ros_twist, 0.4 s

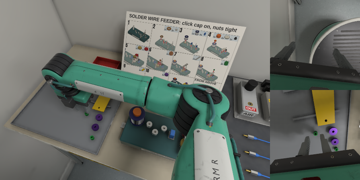R 511 91 914, 0 0 -100, -10 -99 0, 30. L 185 247 432, 16 -1 -99, -20 -98 -2, 110. Camera 262 -185 1434, 58 16 -80, 22 -97 -3

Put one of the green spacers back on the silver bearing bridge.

right_twist: {linear: {x: 0.000, y: 0.001, z: -0.017}, angular: {x: 0.00, y: 0.00, z: 0.00}}
right_gripper: {position: 0.030}
left_twist: {linear: {x: 0.000, y: 0.000, z: 0.000}, angular: {x: 0.00, y: 0.00, z: 0.00}}
left_gripper: {position: 0.110}
